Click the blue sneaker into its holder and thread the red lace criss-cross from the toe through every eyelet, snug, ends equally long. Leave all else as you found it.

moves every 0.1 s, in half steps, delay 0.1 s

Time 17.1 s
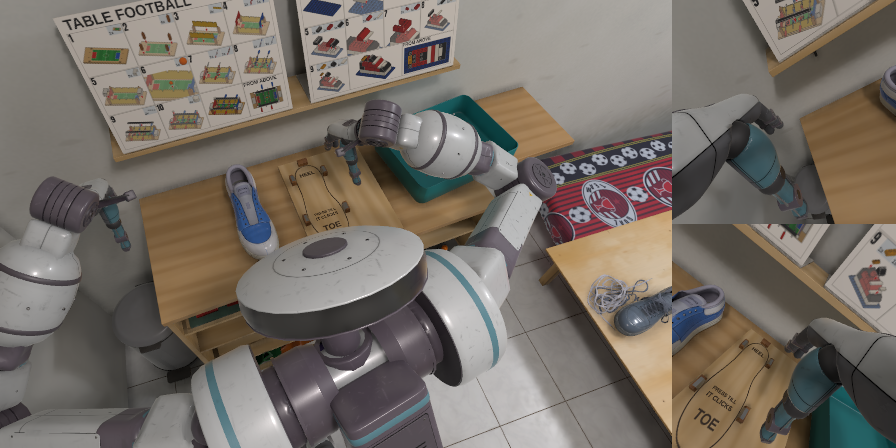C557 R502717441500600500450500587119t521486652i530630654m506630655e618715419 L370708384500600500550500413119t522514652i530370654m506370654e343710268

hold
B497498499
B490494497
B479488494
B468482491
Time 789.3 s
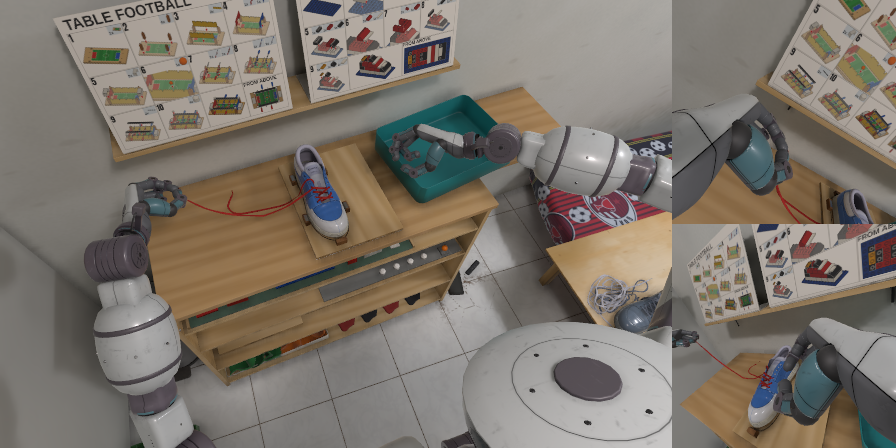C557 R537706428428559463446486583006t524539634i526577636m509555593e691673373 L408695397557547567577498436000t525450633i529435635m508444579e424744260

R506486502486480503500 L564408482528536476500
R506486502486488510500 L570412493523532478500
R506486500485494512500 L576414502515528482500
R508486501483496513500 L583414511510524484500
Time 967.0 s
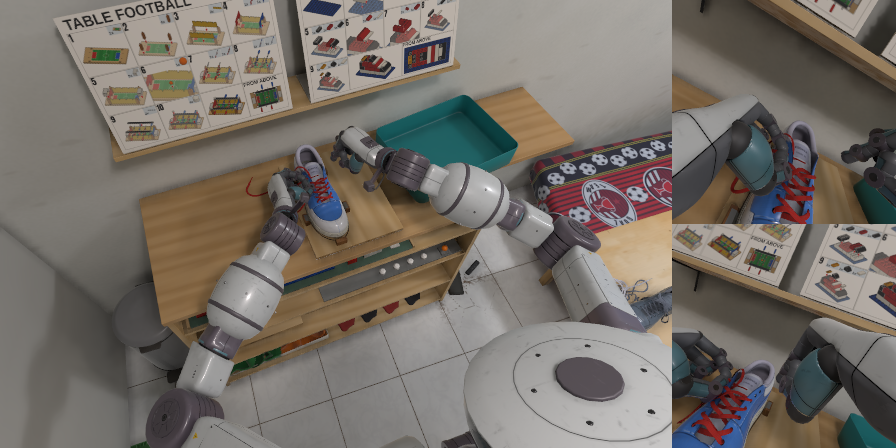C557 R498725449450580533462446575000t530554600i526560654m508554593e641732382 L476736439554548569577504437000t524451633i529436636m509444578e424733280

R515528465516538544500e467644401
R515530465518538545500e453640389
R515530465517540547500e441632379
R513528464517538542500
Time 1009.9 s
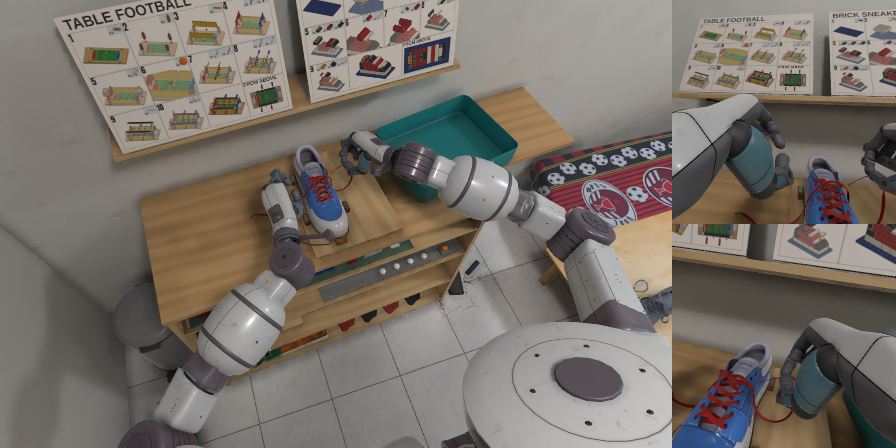C557 R504732451449585511468469590000t524549634i528564636m509556578e647722385 L469717418514555582561561449001t524457633i527426636m508446593e416727264

Lt556455486i504418499m497436561
Lt545441469i506413481m498381537
Lt513438459i510442473m500383499
Lt492454466i509476482
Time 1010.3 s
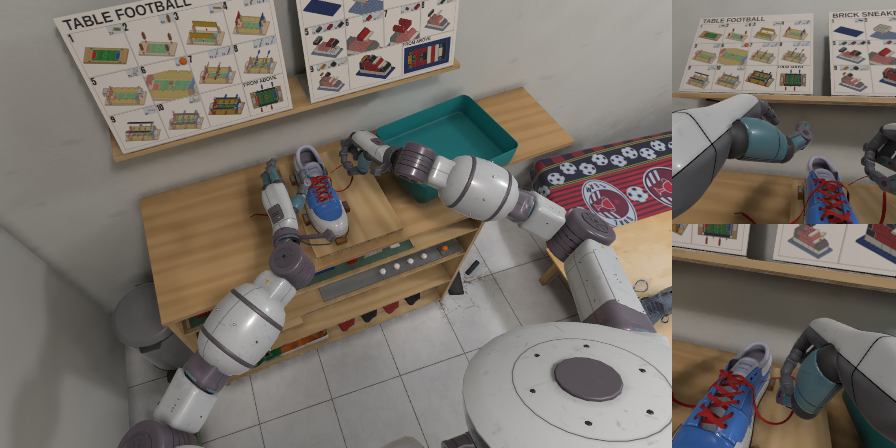C557 R504732451449585511468469590000t524549634i528564636m509556578e647722385 L469717418514555582561561449029t582417623i528348639m505387656e416727264

Lt495478479i506496496m501478484
Lt494497498i499513513m500500499
Lt495519513i489549532m499545521
Lt484536520i488588533m500605507
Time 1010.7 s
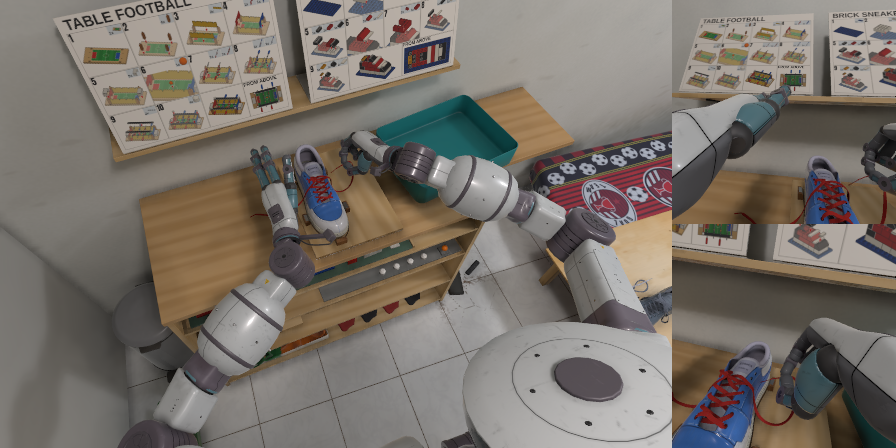C557 R504732451449585511468469590000t524549634i528564636m509556578e647722385 L469717418514555582561561449031t580374590i536328626m506318633e416727264

Lt471550512i494597517m502615464
Lt461552497i499565502m503579443
Li501528496
Lt481521493m501505485
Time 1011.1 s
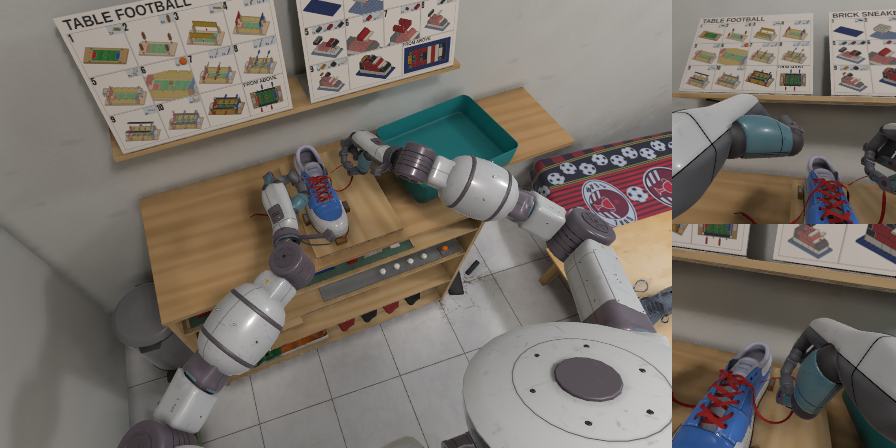C557 R504732451449585511468469590000t524549634i528564636m509556578e647722385 L469717418514555582561561449000t550423607i525429657m507440612e416727264

Lt489504494i501505499m500501493
R500502500 L500500506497504501500t495501496m500500495
R501504498492504506500 L510504538485514514500
R503504499483508513500e504510495 L524508570472526526500t498501499
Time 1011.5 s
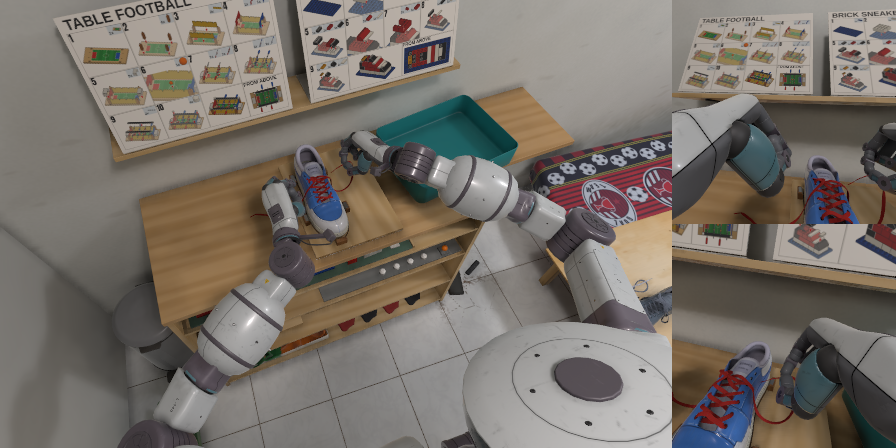C557 R504732451449585511468469590000t524549634i528564636m509556578e647722385 L469717418515555582560561448000t531444601i526438654m508446594e416727265

R502506501479510518500 L531510590463534531500t499500499
R504506501478510520500 L533510592461534533500i500501500e501394598
R501506496479510518500 L531508590461534533500e512386604
R502506494479512518500 L530508583463534531500e523390602
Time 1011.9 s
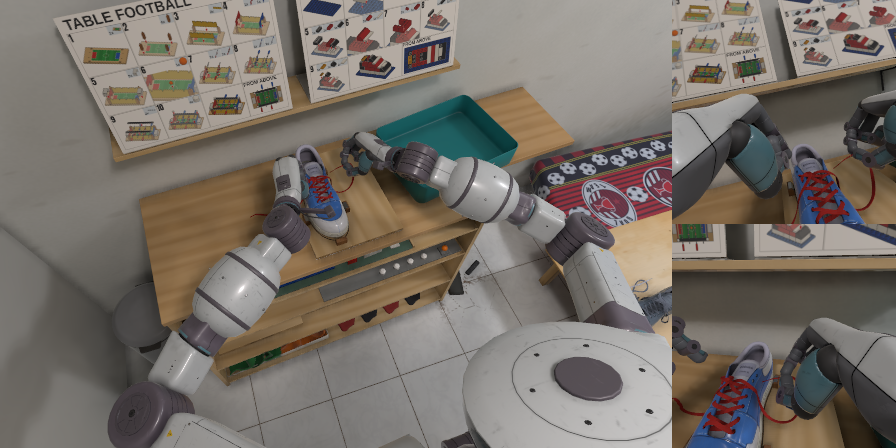C557 R504733451440580503477479595000t524549634i528564636m509556578e647725384 L475720434516576563534556425000t530445600i526439654m508446593e415711282

R501504496479512518500 L521514561473524522500e522424574
R503508497479510516500 L511524534485514512500
R501502498486506510500 L502536511
L497534501
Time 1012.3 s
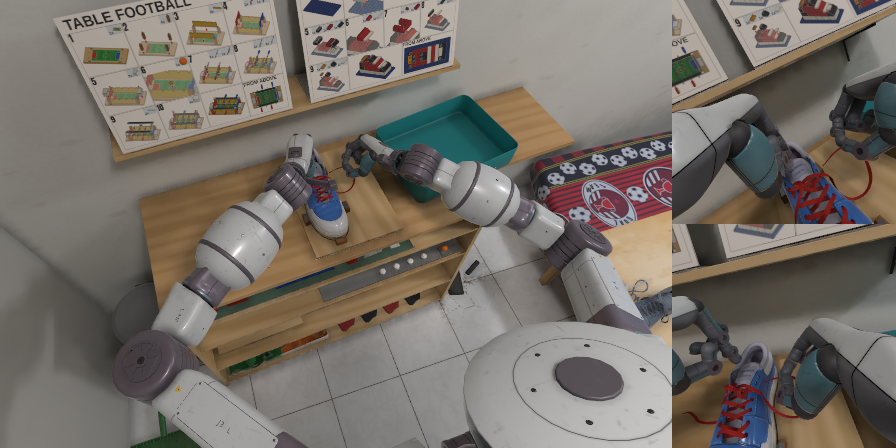C557 R504734449430572497487492599000t524549634i528564636m509556578e647730382 L480724446512588545511544411000t530445600i526440654m508446593e420696297

L501524498
hold
hold
L500500500
